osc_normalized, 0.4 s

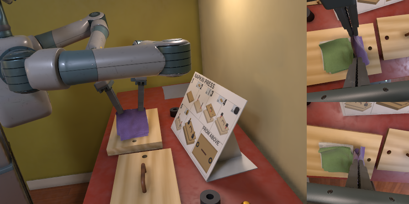R 475 -137 160, -19 1 -98, -52 -85 9, 3. L 395 -89 160, 21 -22 -95, -52 -85 8, 2. Base. Camera 31 -1024 565, 47 81 -36, 83 -54 -14

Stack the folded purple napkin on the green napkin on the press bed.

[0.098, 0.163, -0.022, -0.123, 0.080, 0.000, 1.00, 0.097, 0.163, -0.027, -0.124, 0.078, -0.002, 0.99, 0.000, 0.000, 0.000]
